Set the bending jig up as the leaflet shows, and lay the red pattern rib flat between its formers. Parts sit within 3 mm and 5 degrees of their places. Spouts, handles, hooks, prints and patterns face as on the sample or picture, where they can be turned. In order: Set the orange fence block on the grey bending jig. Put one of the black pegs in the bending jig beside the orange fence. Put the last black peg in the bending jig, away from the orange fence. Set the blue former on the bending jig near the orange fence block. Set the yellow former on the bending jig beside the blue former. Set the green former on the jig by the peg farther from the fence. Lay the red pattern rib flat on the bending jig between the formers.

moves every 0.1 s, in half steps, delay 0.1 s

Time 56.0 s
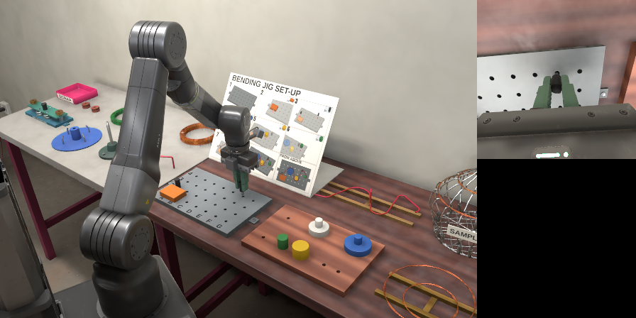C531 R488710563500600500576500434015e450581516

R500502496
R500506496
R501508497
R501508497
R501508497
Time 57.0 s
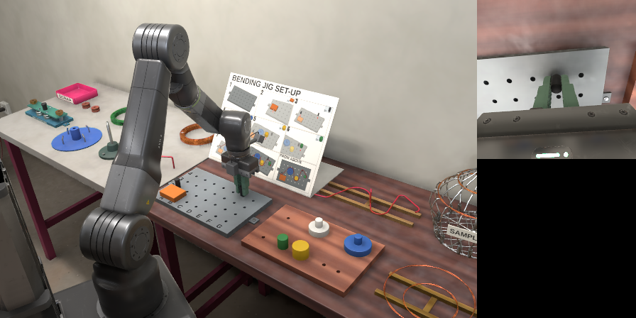C531 R488715562500600500576500434015e451583519

R499504498
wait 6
R500498496
hold
R501498497
hold
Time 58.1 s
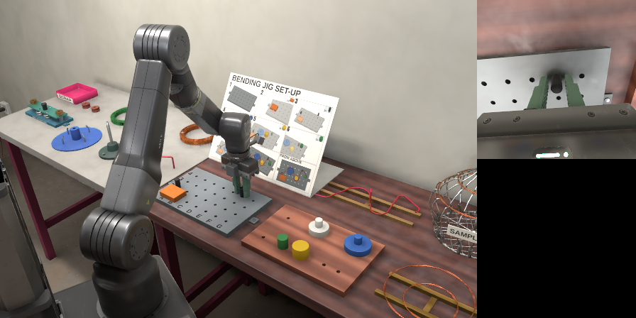C531 R488716562500600500576500434026e452583519

hold
R499472498
R501442494
R510418486
R524412475500500500509
R546428456
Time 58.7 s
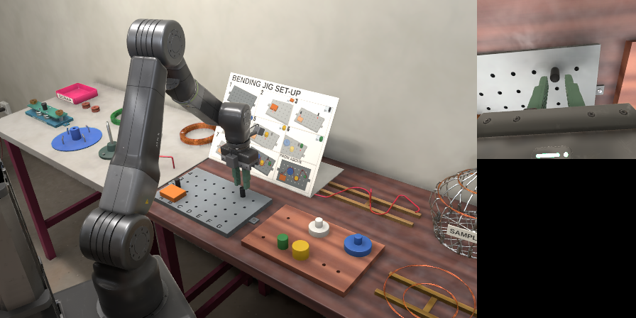C531 R490703561500600500576500434026e449576510

R565454442
R575480432
R578494429
R577498427
R577498427
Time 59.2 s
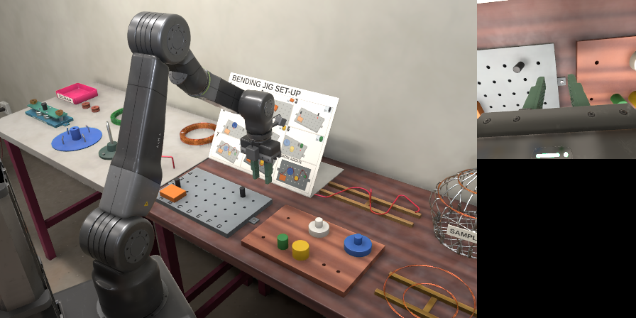C531 R508695544500600500576500434035e458573499

R577498427
R578500429
R579500428
R578500429
R578498429
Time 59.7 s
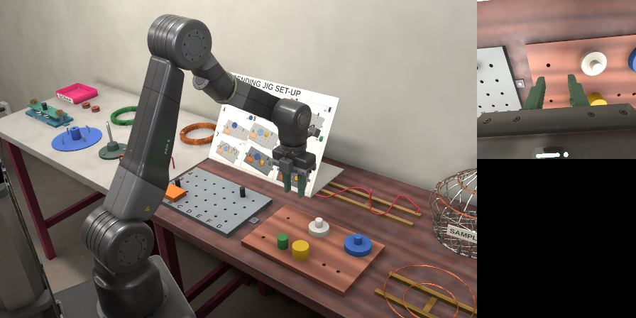C531 R529695524500600500576500435035e469574492

R577498427
R577498427
R578500429
R576502430
R572508435
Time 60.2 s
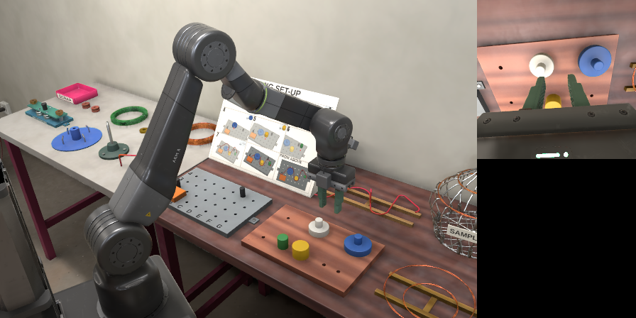C531 R548695507500600500576500435035e479578486

R555522448
R537538465
R519540481
R507530493
R500516500
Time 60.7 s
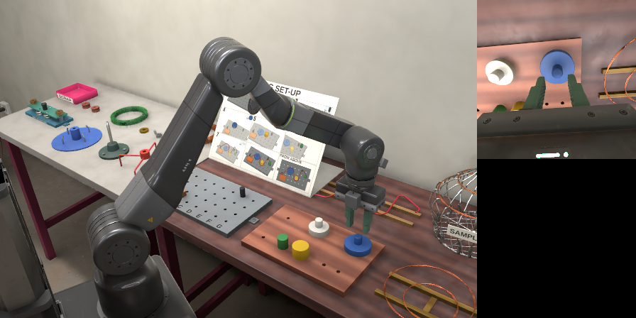C531 R562702494500600500576500435035e491585482

hold
hold
hold
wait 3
R497498502
hold
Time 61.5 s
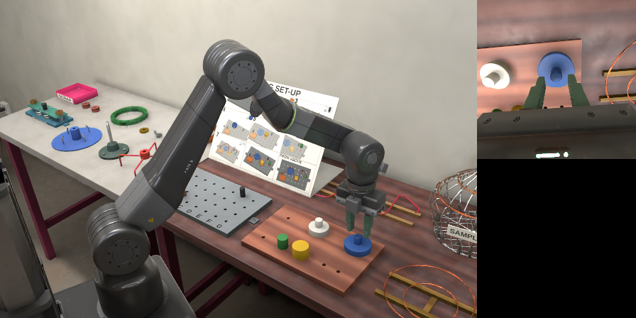C531 R562704495500600500576500434035e492586483

hold
hold
R499518498
R499534498
R497536499
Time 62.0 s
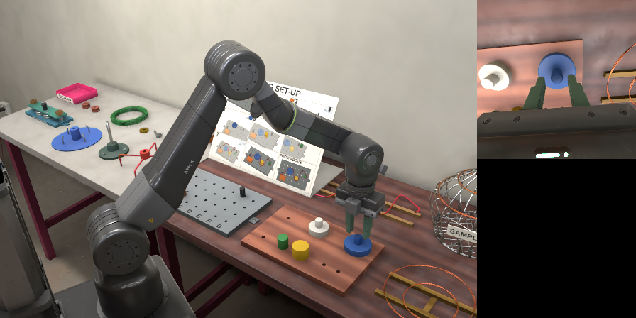C531 R562707495500600500576500434035e492586483

R497524499
R497512499
hold
hold
R497498499500502500465
hold
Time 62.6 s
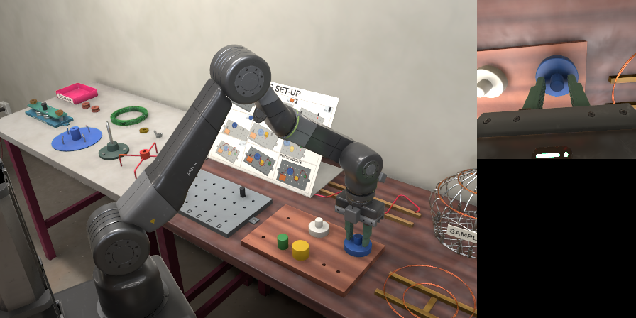C531 R562711495500600500575500434035e495589484

hold
R500498500
hold
hold
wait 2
R497476499
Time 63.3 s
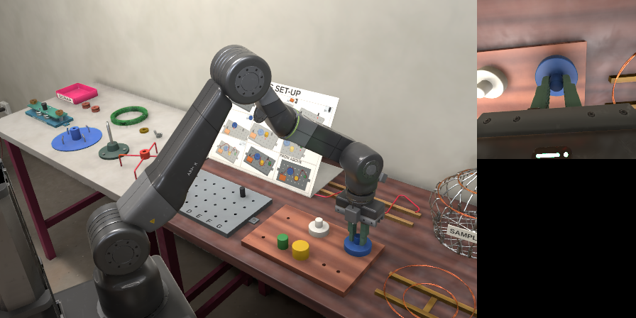C531 R562711495500600500575500434019e495589484

R496450500
R483428511
R466424524
R440440543
R420466561
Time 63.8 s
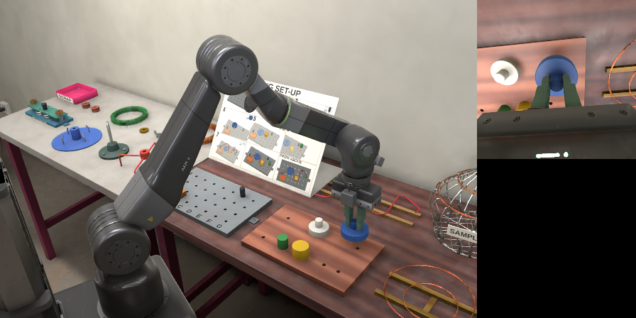C531 R558698497500600500575500434019e487582483

R410486567
R410494567
R409498566
R409498566
R409498566
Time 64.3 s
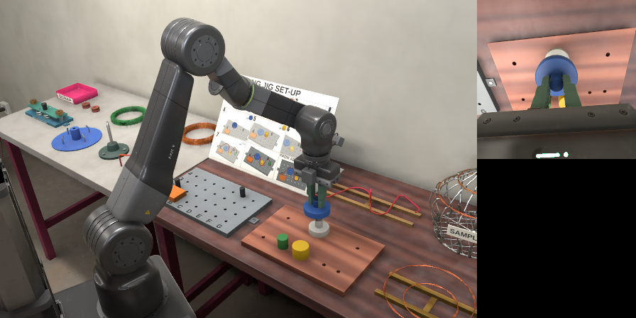C531 R533694517500600500575499434019e468573490

R409498566
R409498566
R410498567
R410498567
R409498566
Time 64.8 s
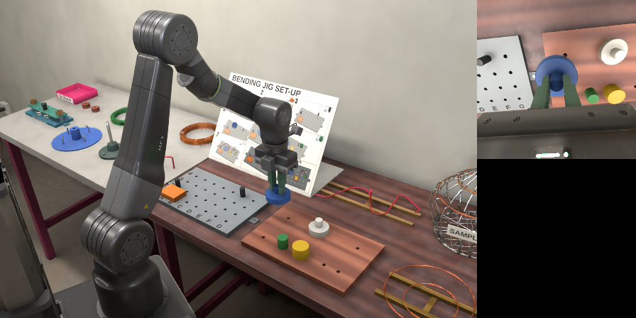C531 R509694536500600499575499434019e455570496

R408498564
R409498566
R410498567
R411498565
R411498565
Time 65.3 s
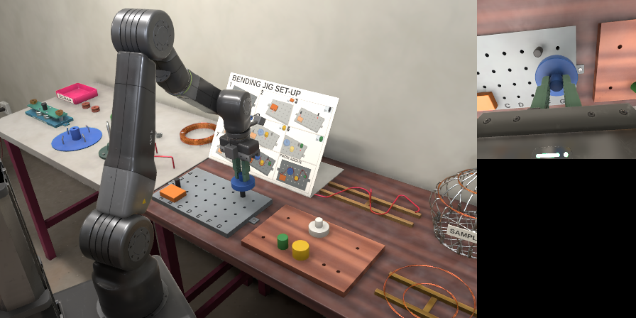C531 R487694553501600499575499434019e445570502

R411500565
R412506566
R417516560
R438536544
R461552528
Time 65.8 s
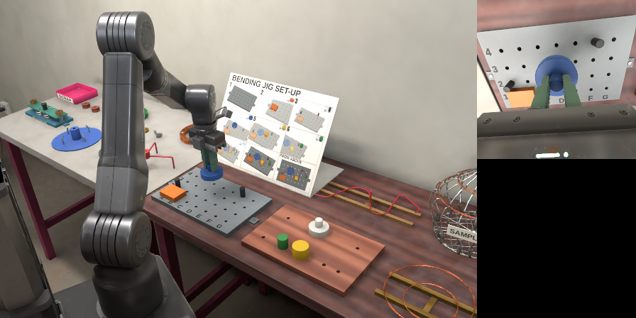C531 R463696571501600499575499434019e435573510

R483550514
R493536504
R499516498
hold
R500498496
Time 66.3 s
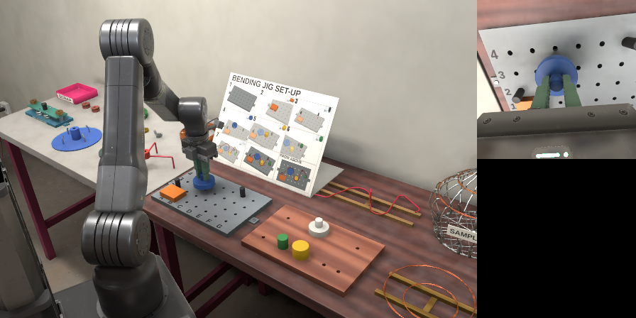C531 R458707575500600500575500434019e433579519

hold
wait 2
R501498497
R502498496
hold
hold
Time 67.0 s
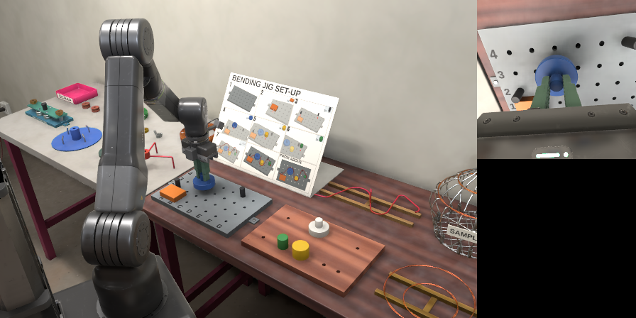C531 R458707575500600500575500434019e433579519

hold
R499500498
R499504498
R501506497
R501508497
R501508497
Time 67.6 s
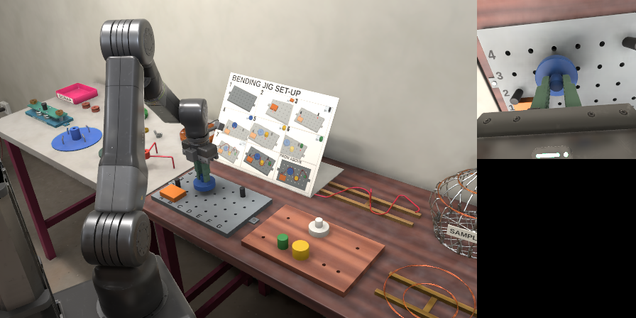C531 R458708575500600500575500434019e433579519

R499508498
R499508498
R499508498
R501506497
R501506497
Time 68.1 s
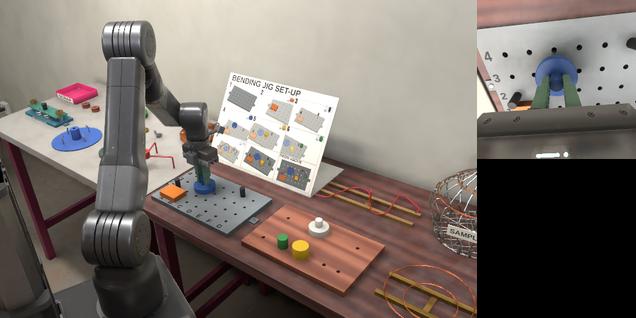C531 R458711575500600500575500434019e434580521

R501506497500500500511
hold
hold
hold
hold
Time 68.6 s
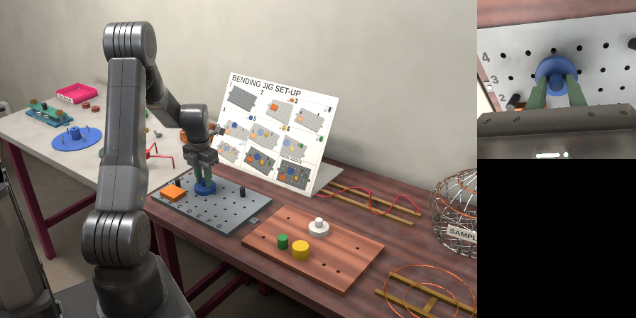C531 R458712574500600500575500434030e434581522

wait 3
R502470496
R509444487500502500527
R531440459501506502500
R554458432500512500500
R568476418500514500500
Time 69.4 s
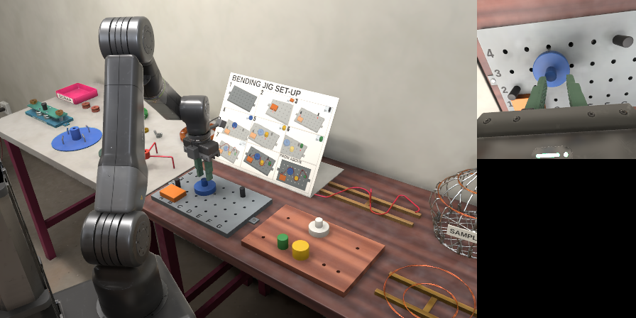C531 R461703571500600500574500432030e435576515

R571492414500516500500
R571498411500516500500
R571498411499516498500
R571498411499516498500
R571500411500516500500
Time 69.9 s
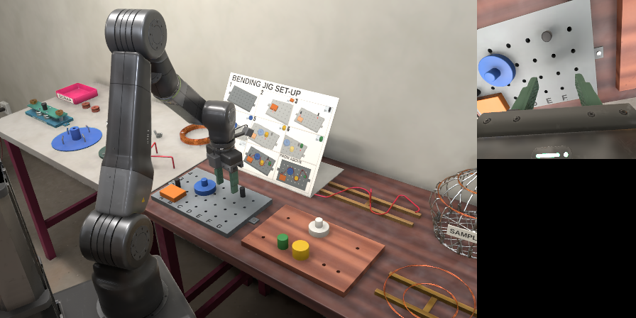C531 R482700545500600500562500421057e445569500

R571500411500516500500
R571498411499516498500
R571498411499514498500
R571500411499514498500
R572500413499516498500
